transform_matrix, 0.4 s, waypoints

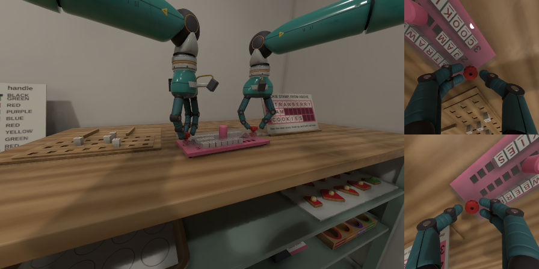R 585 -301 59, 1 0 -100, 42 91 0, 30, tips 0 -25 145, 12 22 147, -12 23 147. L 542 -63 56, 1 2 -100, -84 54 0, 29, tips 0 23 146, 12 -23 147, -12 -23 147. Base. Head -14 14. Camera 188 -22 135, 94 -23 -24, -24 -97 0
right matrix: -0.909 0.416 0.006 0.585 0.416 0.910 0.000 -0.301 -0.005 0.002 -1.000 0.059; gripper: 0.030; thumb: 0.000 -0.025 0.145; index: 0.012 0.022 0.147; middle: -0.012 0.023 0.147
left matrix: -0.536 -0.844 0.006 0.542 -0.844 0.536 0.016 -0.063 -0.017 0.003 -1.000 0.056; gripper: 0.029; thumb: 0.000 0.023 0.146; index: 0.012 -0.023 0.147; middle: -0.012 -0.023 0.147
base: 0.000 0.000 0.000
head: -0.240 0.245

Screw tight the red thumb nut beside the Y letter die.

right matrix: -0.876 -0.482 0.004 0.587 -0.482 0.876 -0.003 -0.302 -0.002 -0.004 -1.000 0.058; gripper: 0.040; thumb: 0.000 -0.029 0.145; index: 0.012 0.028 0.147; middle: -0.012 0.028 0.147
left matrix: 0.350 -0.937 0.005 0.542 -0.937 -0.350 0.019 -0.063 -0.016 -0.011 -1.000 0.056; gripper: 0.040; thumb: 0.000 0.030 0.145; index: 0.012 -0.028 0.147; middle: -0.012 -0.028 0.147
base: 0.000 0.000 0.001
head: -0.242 0.245
